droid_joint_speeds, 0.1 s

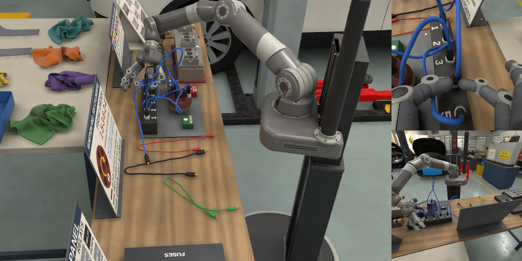R joints 44 65 25 58 -16 102 -65, 663 -183 101, -2 71 -71, 100 2 -1, 8, tips 0 -18 158, 30 94 176, 0 13 162, -30 94 176. Torso joints 812. Base. Camera 197 1501 1171, 11 -79 -60, -99 -17 3

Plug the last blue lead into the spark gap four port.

[0.01, -0.04, 0.00, 0.01, -0.01, 0.03, 0.00, 1.00, 0.000, 0.000, 0.000, 0.000, 0.000, 0.000, 0.000, 0.000, 0.000, 0.000, 0.000, 0.000, 0.001, 0.000, 0.000, 0.00]
